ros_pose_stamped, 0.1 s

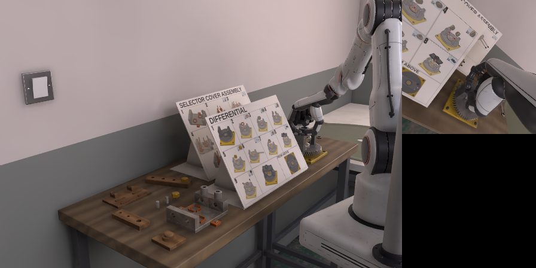R 574 -291 961, 8 2 -100, 97 24 8, 0, tips 16 54 155, 34 78 157, 9 63 99, -14 58 88, -31 58 79. Base. Camera -458 970 1457, 77 -57 -29, -60 -80 -2
pose: {position: {x: 0.5737, y: -0.2909, z: 0.9607}, orientation: {x: 0.617, y: 0.786, z: 0.031, w: 0.026}}
gripper: {position: 0.0000}
thumb: {thumb_x: 0.0162, thumb_y: 0.0539, thumb_z: 0.1547}
index: {index_x: 0.0337, index_y: 0.0776, index_z: 0.1569}
middle: {middle_x: 0.0091, middle_y: 0.0627, middle_z: 0.0991}
ring: {ring_x: -0.0137, ring_y: 0.0579, ring_z: 0.0885}
little: {little_x: -0.0306, little_y: 0.0584, little_z: 0.0794}
base: {forward: 0.0000, left: 0.0000, turn_left: 0.000}

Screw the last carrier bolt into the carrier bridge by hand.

pose: {position: {x: 0.5734, y: -0.2896, z: 0.9599}, orientation: {x: 0.617, y: 0.786, z: 0.031, w: 0.026}}
thumb: {thumb_x: 0.0252, thumb_y: 0.0579, thumb_z: 0.1517}
index: {index_x: 0.0277, index_y: 0.0756, index_z: 0.1539}
middle: {middle_x: 0.0090, middle_y: 0.0627, middle_z: 0.0992}
ring: {ring_x: -0.0138, ring_y: 0.0579, ring_z: 0.0877}
little: {little_x: -0.0303, little_y: 0.0584, little_z: 0.0795}
base: {forward: 0.0001, left: 0.0001, turn_left: 0.000}
